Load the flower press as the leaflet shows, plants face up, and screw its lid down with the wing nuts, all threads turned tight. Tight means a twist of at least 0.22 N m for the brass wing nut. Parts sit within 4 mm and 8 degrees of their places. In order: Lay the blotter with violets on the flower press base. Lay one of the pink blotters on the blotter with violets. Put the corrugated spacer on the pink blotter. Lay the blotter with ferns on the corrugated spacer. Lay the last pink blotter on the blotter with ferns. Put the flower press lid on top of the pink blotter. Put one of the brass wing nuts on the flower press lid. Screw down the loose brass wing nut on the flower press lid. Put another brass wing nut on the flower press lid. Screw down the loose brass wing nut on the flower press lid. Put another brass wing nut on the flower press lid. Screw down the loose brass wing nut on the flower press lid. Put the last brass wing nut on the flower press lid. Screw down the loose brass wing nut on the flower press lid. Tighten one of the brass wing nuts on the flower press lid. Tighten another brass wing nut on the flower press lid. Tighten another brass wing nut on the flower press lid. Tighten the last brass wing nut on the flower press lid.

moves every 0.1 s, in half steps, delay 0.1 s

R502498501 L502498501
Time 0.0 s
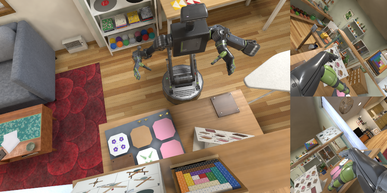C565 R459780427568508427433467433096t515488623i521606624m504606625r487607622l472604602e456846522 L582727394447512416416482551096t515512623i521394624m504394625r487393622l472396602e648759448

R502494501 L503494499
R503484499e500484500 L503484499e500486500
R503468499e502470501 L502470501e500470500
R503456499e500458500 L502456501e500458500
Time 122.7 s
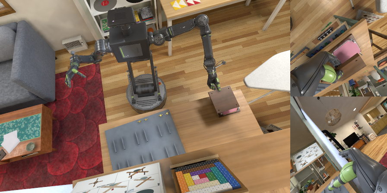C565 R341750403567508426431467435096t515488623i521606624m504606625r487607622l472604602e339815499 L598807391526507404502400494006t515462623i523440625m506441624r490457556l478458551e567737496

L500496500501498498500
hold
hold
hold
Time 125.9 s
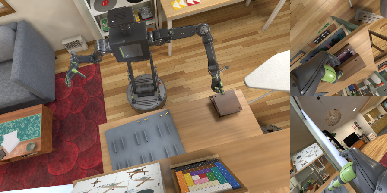C565 R341750403567508426431467435096t515488623i521606624m504606625r487607622l472604602e339815499 L608823392526505403501400495006t516461623i523440625m506440625r490457556l478458551e569743486

hold
hold
L503494499506500501500e497480485
L503492499514500504500e493454457
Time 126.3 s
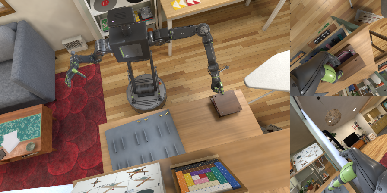C565 R341750403567508426431467435096t515488623i521606624m504606625r487607622l472604602e339815499 L608823392526505403501400495006t516461623i523440625m506440625r490457556l478458551e569742485

L499494497520500505500e486438432
L494498494524500507500
L496498495528500507500e462434386
L496500495530500508500
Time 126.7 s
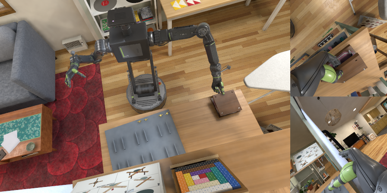C565 R341749403567508426431467435096t515488623i521606624m504606625r487607622l472604602e339815499 L608823392525519405505402481006t516461623i523440625m506440625r490457556l478458551e566732472

L499502495530498508500
L500504493530498508500t504471484i498515494m499514494
L501502494530500508500e448504410
L502504492530500508500t504473485m499516492e461518431
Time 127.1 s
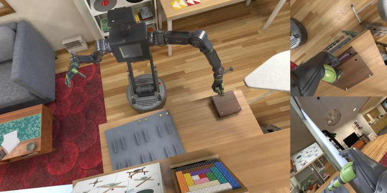C565 R341750403567508426431467435096t515488623i521606624m504606625r487607622l472604602e339815499 L608825392523542412510409460006t516459621i523438625m506438626r490457556l478458551e554724446

L502506492528498507500e469524445
L501504494518498506500t504475487i497518493m500518491e481518468
hold
hold
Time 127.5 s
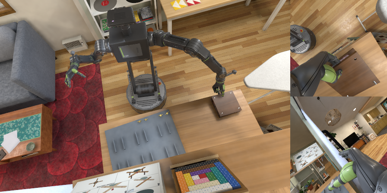C565 R341750403567508426431467435096t515488623i521606624m504606625r487607622l472604602e339815499 L608826391521558421515419444005t516457620i524436626m506437626r490457556l478458551e547727435

L502504497t502482491i498515495m498515493
Lt500494498i500505499m499505498
Lt500501500i500499500m500499500
Lt500503500i500497500m500496500
Lt500504501i499496500m500495500
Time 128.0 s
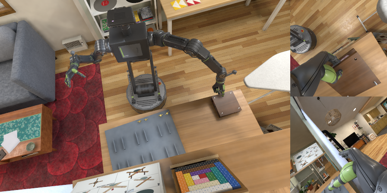C565 R341750404567508426431467435096t515488623i521606624m504606625r487607622l472604602e339815499 L608826391521559422515419443010t516460621i523434626m507437626r490457556l478458551e547728435

Lt500502500
L503502499500500500500t500501500i500497500m500494501
Lm500494501
L503504499m500493502
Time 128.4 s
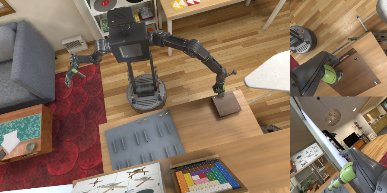C565 R341750403567508426431467435096t515488623i521606624m504606625r487607622l472604602e339815499 L608826391521559422515419443013t516462621i523433626m507436625r490457556l478458551e547728434

L503502499i501497500m500492502
L502502501e511498513
L500502507i500497500m500491502e512492519
L499502513e512490519
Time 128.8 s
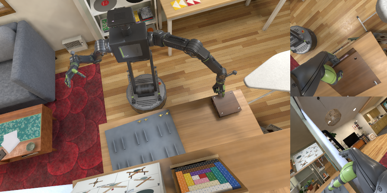C565 R341750403567508426431467435096t515488623i521606624m504606625r487607622l472604602e339815499 L608826391521559422515420443014t516462621i523432625m507435625r490457556l478458551e547727435

L499502518i500497501m500491503
L499502522m500491502
L498502524m500492502
L499502525m500492502
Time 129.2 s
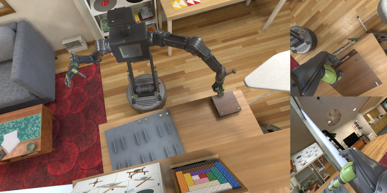C565 R341750403567508426431467435096t515488623i521606624m504606625r487607622l472604602e339815499 L607826394520559422515419443017t516462621i523431626m507431626r490457556l478458551e548725437

L499500522
L497496521t500501500i500501500m500503499
L495492525t499505502i500504499m500507498r500501502l500500503
L495484525t499508503i500505499m500507498r500502506l500501504
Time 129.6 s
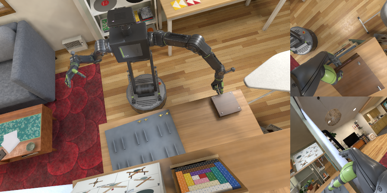C565 R341750403567508426431467435096t515488623i521606624m504606625r487607622l472604602e339815499 L606826398521559422515419443020t516463621i523429626m507427627r490457556l478458551e549723440

L495470520t499508503m500505499r500502504l501503504
L496456514r500502506l501502505
L496444511t500503501r500501505l500500503
L495438509l500500503
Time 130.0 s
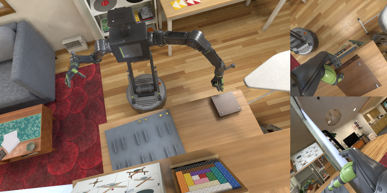C565 R341750403567508426431467435096t515488623i521606624m504606625r487607622l472604602e339815499 L605818402521559422515419443023t515471624i523433625m507433626r490460564l478461558e547715444

L496444507r500500502
L497458505t500501500r500500501e487472511
L500476504l501500501
hold
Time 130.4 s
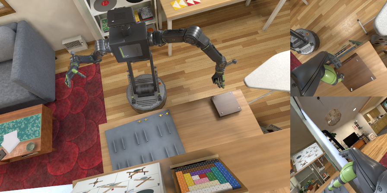C565 R341750403567508426431467435096t515488623i521606624m504606625r487607622l472604602e339815499 L605809403521559422515419443024t515472624i523433625m507433626r490460566l478461559e544709445

hold
hold
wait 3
L499500502
hold
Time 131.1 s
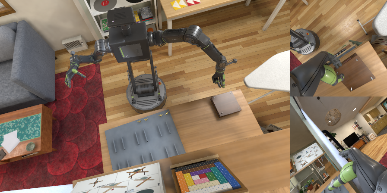C565 R341750403567508426431467435096t515488623i521606624m504606625r487607622l472604602e339815499 L605809404521559422515419443025t515473624i523433625m507433626r490460566l479461560e544709445

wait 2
Lt500501501i500498501m499501499
Lt500509502i499489503m499510493
Lt500523502i497475502m498522476
Lt500533499i493468498m500522460
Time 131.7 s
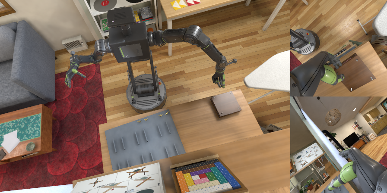C565 R341750403567508426431467435096t515488623i521606624m504606625r487607622l472604602e339815499 L605809404521559422515419443030t515478626i523426628m506440621r490460566l479461560e544709445

Lt500530497i493473496m500512460
Li498485496m501502478
Li498495498m501499489
hold
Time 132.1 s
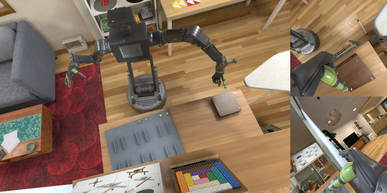C565 R341750403567508426431467435096t515488623i521606624m504606625r487607622l472604602e339815499 L605809404521559422515419443068t515509624i517396624m506457579r490460566l479461560e544709445

hold
L497490501t500494501i499503500
L497484501t500484501i499512500
L497486501t500485501
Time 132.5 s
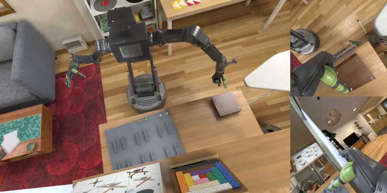C565 R341750403567508426431467435096t515488623i521606624m504606625r487607622l472604602e339815499 L605808404521559422515419443067t515510623i515400625m506457575r490460566l479461560e544708445

Lt500488500i500507499
Lt500488500i500509499
L500498500t500487500i500512500
Lt500488500i500512500
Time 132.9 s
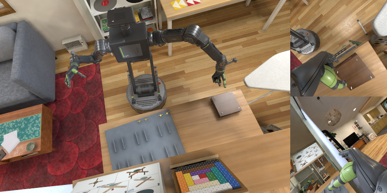C565 R341750403567508426431467435096t515488623i521606624m504606625r487607622l472604602e339815499 L605807404521559422515419443043t515493624i515412625m506457575r490460566l479461560e543708446

Lt500490500i500512500
Lt500491500i500512500
L497498501496496502500t500492500i500511500
L496496502492492507500t500492500i500505500
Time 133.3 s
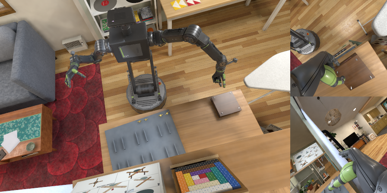C565 R341750403567508426431467435096t515488623i521606624m504606625r487607622l472604602e339815499 L605807404521559422515419443021t515479625i515428625m506457575r490460566l479461560e544708446

L495496504489488512500t500496500i500504500
L493496505484484516500t500500499i500502500e514500524
L491494504476478521500t501493498i502510498m500500498r500500499l500500499e519500532
L489492503471474527500t500498500i500502500m500500499r500500501l500501500e523500541
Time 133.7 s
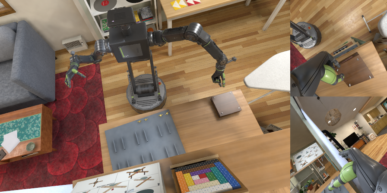C565 R341750403567508426431467435096t515488623i521606624m504606625r487607622l472604602e339815499 L604806404524552418529416454012t515473624i515435625m506457575r490460566l479461560e547707451

L487492502468472532500t501492499i501507498m500500498r500500499l500500499e528504548
L486490496464470535500t500502501i499496501m500500501r500500501l500500501e529508554
L486486492457466538500e532512557
L487482490452464544500i499495501e533518563
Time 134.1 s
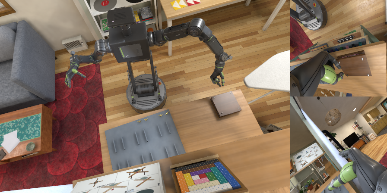C565 R341750403567508426431467435096t515488623i521606624m504606625r487607622l472604602e339815499 L602804404530539413553417481003t516467624i516441624m507457573r490460566l479461559e551708459

L491478488447462548500e536526567
L492476486443460550500e534534566
L496474484440458553500e532542565
L500474484439458555500
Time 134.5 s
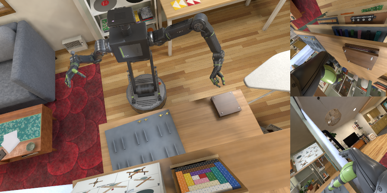C565 R341750403567508426431467435096t515488623i521606624m504606625r487607622l472604602e339815499 L601799401546519413577443528009t515471624i515436625m507457574r490460566l479461560e558713473

L505474487438456556500
L509480489436454560500
L510490490436454563500
L511502493438454564500e522584531
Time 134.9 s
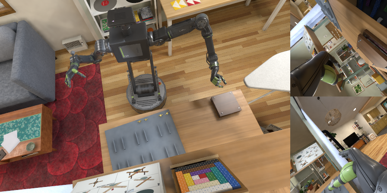C565 R341750403567508426432467435096t515488623i521606624m504606625r487607622l472604602e339815499 L603794399569505427573501569010t515471624i515436625m507457574r490460566l479461560e565726485

L505514491442452566500e518588522
L494528490447454569500e513590510
L481542485454456568500
L466554476460458569500
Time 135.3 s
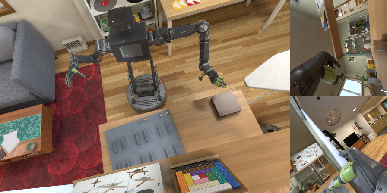C565 R341749403567508426432467435096t515488623i521606624m504606625r487607622l472604602e339815499 L605797398585518451530560574010t515471624i515436625m507457574r490460566l479461560e569744490

L449562468468460572500
L429562459475466571500e494576455
L407562453483472569500e490566446
L388554447492478567500e486556436
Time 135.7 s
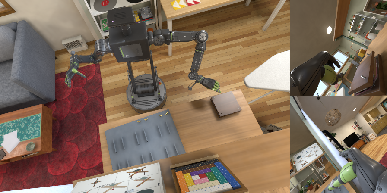C565 R341750403567508426431467435096t515488623i521606624m504606625r487607622l472604602e339815499 L594812392578552467472578556010t515471624i515436625m507457574r490460566l479461560e568762483

L375544449499486562500e482546432
L363532449504492558500e479536428
L355520456509496553500e476528426
L355508463512502548500e473518427
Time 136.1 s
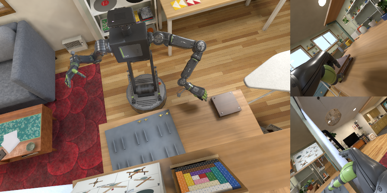C565 R341750403567508426431467435096t515488623i521606624m504606625r487607622l472604602e339815499 L566823381550582473433556549010t515471624i515436625m507457574r490460566l479461560e565773468

L357496471515506543500e472508428
L363488481517510535500e471502430
L372482491518512529500e473498438
L384478500517514523500e473490443
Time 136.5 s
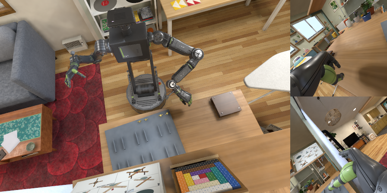C565 R341750403567508426431467435096t515488623i521606624m504606625r487607622l472604602e339815499 L534824374521596481422528556010t515471624i515436625m507457574r490460566l479461560e558775452

L398474506517516519500e474486448
L413474510515514513500e476484454
L426476513515512511500e480488463
L439478513511512509500e481486468
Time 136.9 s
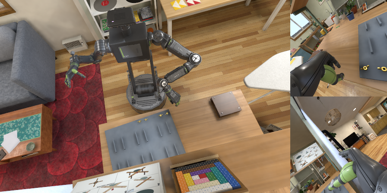C565 R341750403567508426431467435096t515488623i521606624m504606625r487607622l472604602e339815499 L511819376506599492426510566010t515471624i515436625m507457574r490460566l479461560e553773441

L454482513510510506500e486488476
L468486512507508504500e489488482
L480490507505506503500
L491496504
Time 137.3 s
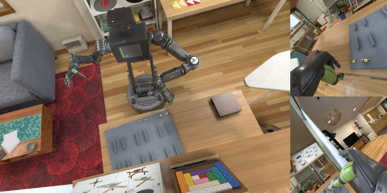C565 R341750403567508426431467435096t515488623i521606624m504606625r487607622l472604602e339815499 L499815378501600499431501572010t515471624i515436625m507457574r490460566l479461560e549770435

hold
hold
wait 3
L503498502
hold
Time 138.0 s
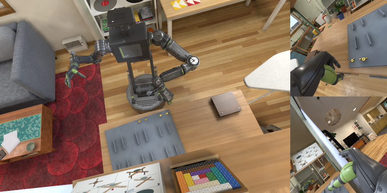C565 R341750403567508426431467435096t515488623i521606624m504606625r487607622l472604602e339815499 L498815379500600500432500573010t515471624i515436625m507457574r490460566l479461560e549770435

hold
hold
L503500483
L505498464
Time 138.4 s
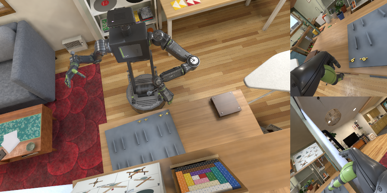C565 R341750403567508426431467435096t515488623i521606624m504606625r487607622l472604602e339815499 L499815379500600500432500573010t515471624i515436625m507457574r490460566l479461560e549770435

L506498450
L505498447
L505498452
L503498463
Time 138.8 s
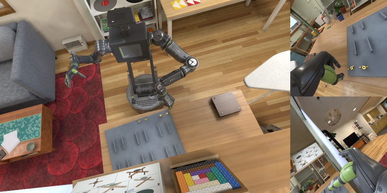C565 R341750403567508426431467435096t515488623i521606624m504606625r487607622l472604602e339815499 L499815368500600501432500573010t515471624i515436625m507457574r490460566l479461560e546770431

L502498480
hold
hold
hold
